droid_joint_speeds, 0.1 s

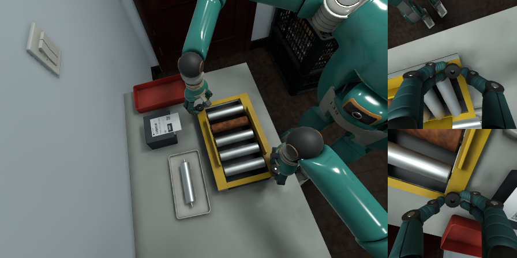R joints 91 84 -80 103 -85 76 -144, 478 -344 873, -1 0 -100, 100 6 -1, 27, tips 0 -22 146, 12 22 146, -12 22 147. L joints 91 34 -65 109 -101 98 142, 399 1 877, 1 0 -100, 63 78 1, 28, tips 0 24 146, 12 -19 146, -12 -21 147. Torso joints 438. Base. Camera 634 30 1547, -12 -41 -90, -84 52 -13

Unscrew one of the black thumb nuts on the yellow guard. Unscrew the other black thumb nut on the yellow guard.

[-0.02, -0.01, 0.05, 0.00, -0.02, 0.05, 2.05, 0.70, 0.000, 0.000, 0.000, 0.000, 0.000, 0.000, 0.000, 0.000, 0.000, 0.12, 0.02, -0.13, -0.01, 0.06, -0.09, -2.04, 0.70, 0.000, 0.000, 0.000, 0.000, 0.000, 0.000, 0.000, 0.000, 0.000, -0.001, 0.000, 0.000, 0.00]
